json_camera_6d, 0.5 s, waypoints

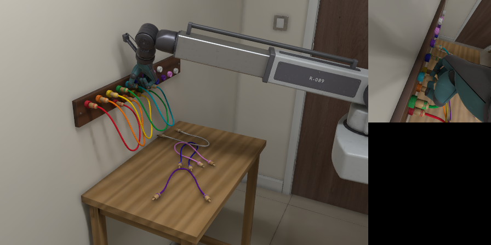R -188 -124 1406, -56 79 25, 49 7 87, 0, tips 14 38 104, 19 60 102, 7 32 69, -8 29 63, -17 31 56. Base. Camera 784, 1 -91 -42
{"arm": {"position": [-0.188, -0.124, 1.406], "rotation": [-0.669, -0.612, 0.422, 0.486, 0.068, 0.871], "gripper": 0.000, "thumb": [0.014, 0.038, 0.104], "index": [0.019, 0.060, 0.102], "middle": [0.007, 0.032, 0.069], "ring": [-0.008, 0.029, 0.063], "little": [-0.017, 0.031, 0.056]}, "base": [0.000, 0.000, 0.000]}

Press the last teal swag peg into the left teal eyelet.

{"arm": {"position": [-0.204, -0.129, 1.411], "rotation": [-0.677, -0.604, 0.420, 0.483, 0.065, 0.873], "gripper": 0.000, "thumb": [0.022, 0.066, 0.078], "index": [0.026, 0.031, 0.076], "middle": [0.007, 0.033, 0.069], "ring": [-0.008, 0.029, 0.061], "little": [-0.016, 0.031, 0.057]}, "base": [0.000, 0.000, 0.000]}
